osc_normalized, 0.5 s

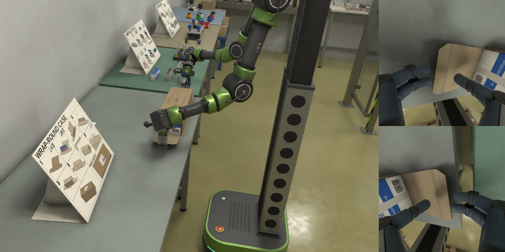R 463 -277 32, 2 34 -94, -7 -94 -35, 37, tips 0 -29 130, 12 27 130, -12 23 130. L 457 282 31, 4 -34 -94, 9 -94 34, 39, tips 0 29 129, 12 -28 131, -12 -25 130. Base. Camera 163 1673 908, 11 -87 -49, -98 -16 6

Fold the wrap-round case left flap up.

[-0.004, 0.002, -0.055, 0.000, 0.000, 0.000, 0.38, 0.000, 0.000, 0.000, 0.000, 0.000, 0.000, 0.000, 0.007, 0.002, -0.002, -0.001, -0.054, -0.004, 0.004, 0.000, 0.37, 0.000, 0.000, 0.000, 0.000, 0.000, 0.000, 0.000, 0.000, 0.000, 0.000, 0.000, 0.000]
